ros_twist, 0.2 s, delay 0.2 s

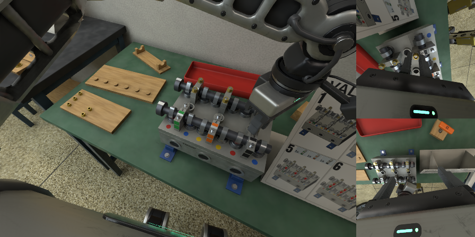R 468 -178 359, 0 0 -100, 0 -100 0, 110. L 349 -105 176, 0 1 -100, -71 70 0, 19. Base. Head 14 53. Camera 111 18 471, 58 15 -80, 25 -97 0

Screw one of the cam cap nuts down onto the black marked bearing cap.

right_twist: {linear: {x: 0.000, y: 0.000, z: 0.000}, angular: {x: 0.00, y: 0.00, z: 0.00}}
right_gripper: {position: 0.110}
left_twist: {linear: {x: 0.000, y: 0.000, z: 0.000}, angular: {x: 0.00, y: 0.00, z: 0.01}}
left_gripper: {position: 0.008}
cmd_vel: {linear: {x: 0.000, y: 0.000}, angular: {z: 0.00}}
head: {pan: 0.00, tilt: 0.00}
